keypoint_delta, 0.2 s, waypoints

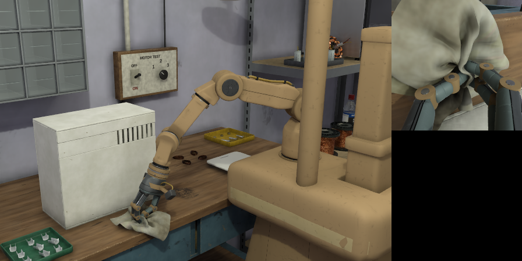R -145 568 1073, -32 93 -18, -69 -36 -63, 0, tips 0 6 119, 10 15 120, -10 12 123. Camera 578, 0 28 96, 100 0 0

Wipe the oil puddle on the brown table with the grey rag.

R520501517501500500501501500t500520483i500489496m500472486
